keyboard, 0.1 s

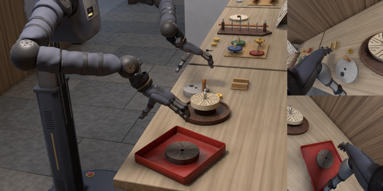R 24 708 1261, 0 100 -1, 99 0 -10, 96, tips 15 -29 113, 21 122 114, 4 123 115, -13 123 111, -29 119 91. L 175 745 1745, 0 100 0, -98 0 -17, 96, tips 15 30 112, 21 -124 112, 4 -125 113, -13 -124 109, -30 -120 89. Camera 859, -3 44 90, 100 6 0

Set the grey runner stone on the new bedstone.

L> f9 x1
